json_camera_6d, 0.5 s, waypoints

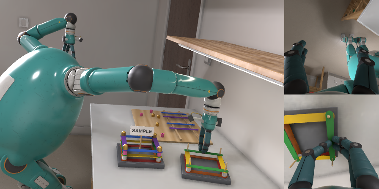R 241 212 1195, -12 96 25, 10 -24 97, 1, tips 0 -8 145, 12 9 147, -12 10 146. L -440 -215 1842, -11 96 24, 57 26 -78, 126, tips 0 75 145, 12 -74 147, -12 -74 147. Base. Camera 537, 11 -96 -25
{"right": {"position": [0.241, 0.212, 1.195], "rotation": [-0.988, -0.143, 0.065, 0.098, -0.237, 0.966], "gripper": 0.001, "thumb": [0.000, -0.008, 0.145], "index": [0.012, 0.009, 0.147], "middle": [-0.012, 0.010, 0.146]}, "left": {"position": [-0.440, -0.215, 1.842], "rotation": [0.816, -0.054, 0.576, 0.569, 0.257, -0.782], "gripper": 0.126, "thumb": [0.000, 0.075, 0.145], "index": [0.012, -0.074, 0.147], "middle": [-0.012, -0.074, 0.147]}, "base": [0.000, 0.000, 0.000]}

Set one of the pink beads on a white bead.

{"right": {"position": [0.241, 0.212, 1.195], "rotation": [-0.987, -0.143, 0.066, 0.099, -0.237, 0.967], "gripper": 0.021, "thumb": [0.000, -0.019, 0.145], "index": [0.012, 0.018, 0.146], "middle": [-0.012, 0.018, 0.147]}, "left": {"position": [-0.440, -0.215, 1.842], "rotation": [0.816, -0.054, 0.576, 0.569, 0.257, -0.782], "gripper": 0.126, "thumb": [0.000, 0.075, 0.145], "index": [0.012, -0.074, 0.147], "middle": [-0.012, -0.074, 0.147]}, "base": [0.000, 0.000, 0.000]}
